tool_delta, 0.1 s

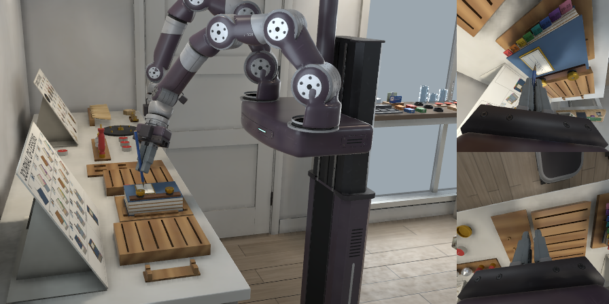R -228 435 1613, 0 100 0, 28 0 -96, 12. L -229 445 1318, -23 85 -48, 90 -1 -44, 7. Base. Camera 1426, 1 28 96, 100 -3 0

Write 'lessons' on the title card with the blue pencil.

R500500500 L504495496500500500493 B500500500
